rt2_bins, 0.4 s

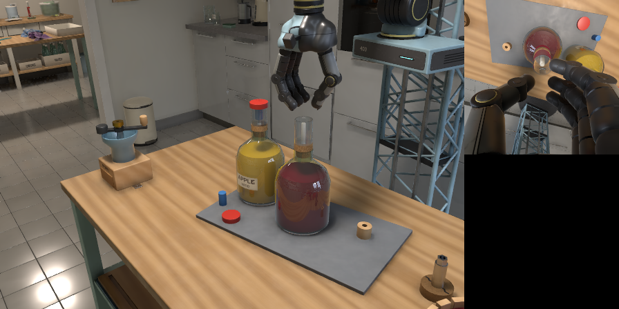R 761 424 323, -2 0 -100, 49 -87 -1, 20, tips 0 -23 176, 30 20 178, 0 20 178, -30 19 178. Camera 1283 1158 600, -38 -83 -42, -90 43 -5

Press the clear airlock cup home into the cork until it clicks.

0 138 135 125 124 126 128 214 128 125 128 128 131 128 128 131 128 128 132 128
